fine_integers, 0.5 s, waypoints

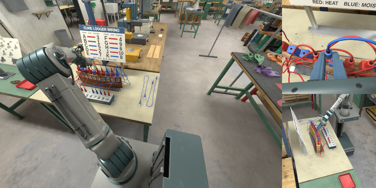R 513 -552 235, 20 -68 -70, -97 -25 -2, 12. Base. Head -77 47. Camera -58 72 680, 15 -66 -73, -97 -22 0
51302,-55207,23544,20082,-15654,8579,1245,0,0,0,-13441,8208

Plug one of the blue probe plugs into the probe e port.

51351,-55703,22760,20226,-15372,8490,48,-21,-7,-1,-13433,8208
